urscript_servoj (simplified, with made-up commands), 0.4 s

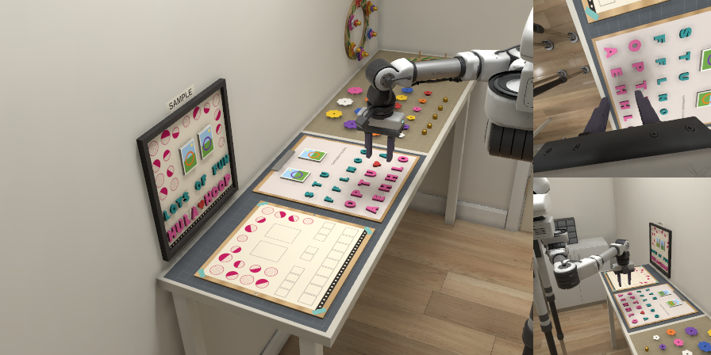R joints 88 88 -86 131 -88 94 -48, 572 -141 124, 0 0 -100, 100 2 0, 44. Torso joints 654. Base. Camera 135 1134 929, 44 -72 -54, -87 -48 -7
servoj([1.5436, 1.5446, -1.5005, 2.2899, -1.5417, 1.6413, -0.8406])
rq_move(152)
set_torso([0.654])
set_base([0.000, 0.000, 0.0000])

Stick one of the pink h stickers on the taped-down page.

servoj([1.6215, 1.4618, -1.6679, 2.2772, -1.7223, 1.5718, -0.9259])
set_torso([0.656])
set_base([0.000, 0.000, -0.0003])
